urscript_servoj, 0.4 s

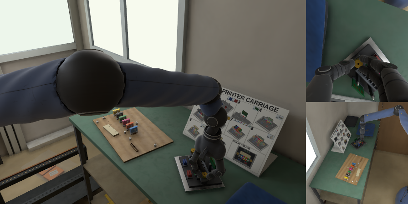R joints 65 139 -101 79 -64 25 8, -193 -1041 70, 3 0 -100, 89 45 3, 10, tips 0 -16 175, 15 16 177, -15 16 177. Torso joints 625. Base. Camera -692 -567 736, 79 -39 -47, -45 -89 -1
servoj([1.1279, 2.4247, -1.7678, 1.3810, -1.1107, 0.4364, 0.1338])
rq_move(238)
set_thumb([0.000, -0.016, 0.175])
set_index([0.015, 0.016, 0.177])
set_middle([-0.015, 0.016, 0.177])
set_torso([0.625])
set_base([0.000, 0.000, 0.0000])

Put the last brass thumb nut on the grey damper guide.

servoj([1.2677, 2.4540, -1.6889, 1.3880, -1.2544, 0.2831, 0.9038])
rq_move(255)
set_thumb([0.000, 0.001, 0.167])
set_index([0.015, 0.002, 0.172])
set_middle([-0.015, 0.000, 0.171])
set_base([0.000, 0.000, -0.0003])
